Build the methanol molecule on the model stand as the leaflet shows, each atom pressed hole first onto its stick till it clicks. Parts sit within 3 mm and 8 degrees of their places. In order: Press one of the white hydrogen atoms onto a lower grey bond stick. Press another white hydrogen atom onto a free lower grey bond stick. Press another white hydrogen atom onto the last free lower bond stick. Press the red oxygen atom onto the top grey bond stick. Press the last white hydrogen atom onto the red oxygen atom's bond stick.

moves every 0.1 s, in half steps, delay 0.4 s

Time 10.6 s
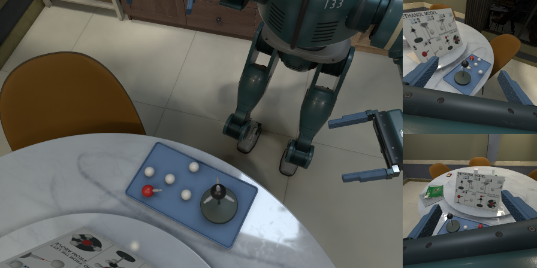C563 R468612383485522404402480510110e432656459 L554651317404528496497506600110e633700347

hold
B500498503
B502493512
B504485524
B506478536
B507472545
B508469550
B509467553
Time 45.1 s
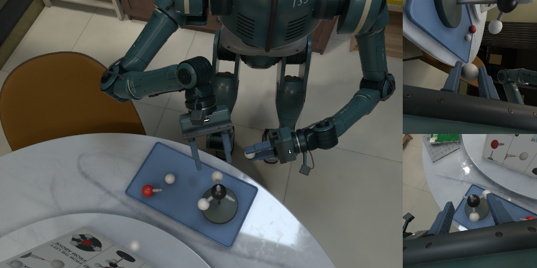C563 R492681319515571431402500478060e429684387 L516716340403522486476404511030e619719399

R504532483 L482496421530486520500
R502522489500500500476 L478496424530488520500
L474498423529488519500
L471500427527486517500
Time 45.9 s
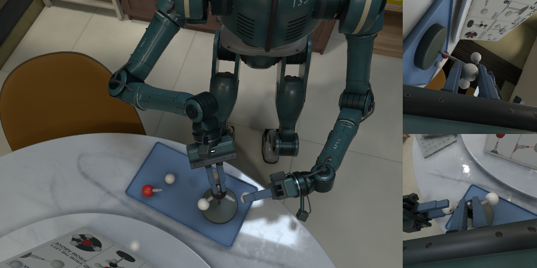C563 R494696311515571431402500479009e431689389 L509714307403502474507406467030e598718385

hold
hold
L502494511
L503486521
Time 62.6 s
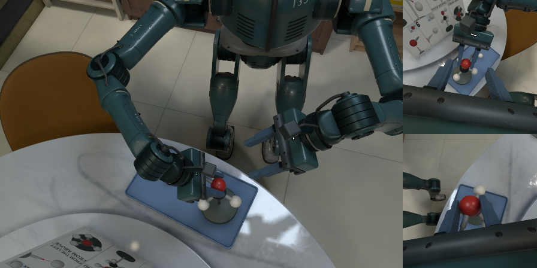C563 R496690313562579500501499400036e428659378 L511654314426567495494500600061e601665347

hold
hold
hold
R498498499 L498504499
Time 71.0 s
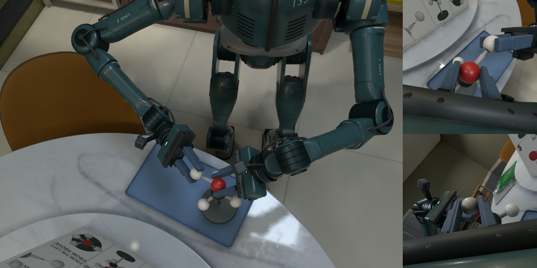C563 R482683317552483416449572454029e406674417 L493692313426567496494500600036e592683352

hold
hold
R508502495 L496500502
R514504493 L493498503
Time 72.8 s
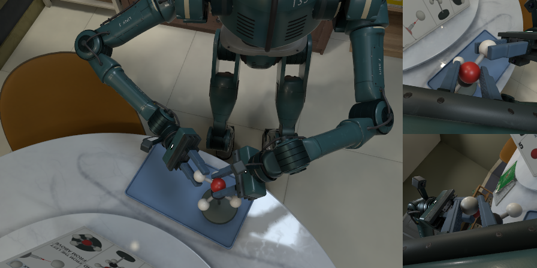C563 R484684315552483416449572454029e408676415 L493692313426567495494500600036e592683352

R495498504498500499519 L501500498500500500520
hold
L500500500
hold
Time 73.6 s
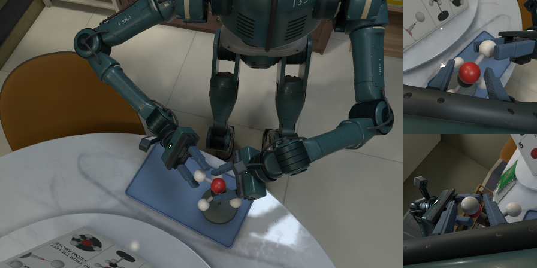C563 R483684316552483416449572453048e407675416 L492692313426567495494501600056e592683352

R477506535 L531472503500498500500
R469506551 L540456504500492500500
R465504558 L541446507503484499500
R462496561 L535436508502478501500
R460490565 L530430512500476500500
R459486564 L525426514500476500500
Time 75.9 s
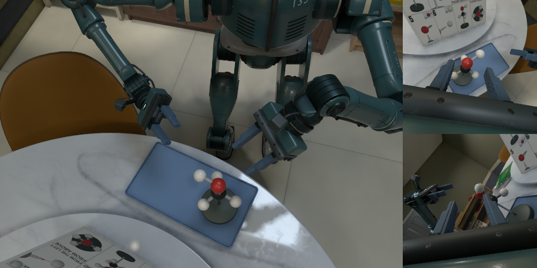C563 R465681344552483416449572453048e401654444 L508662318431567473464500593056e602671349

done
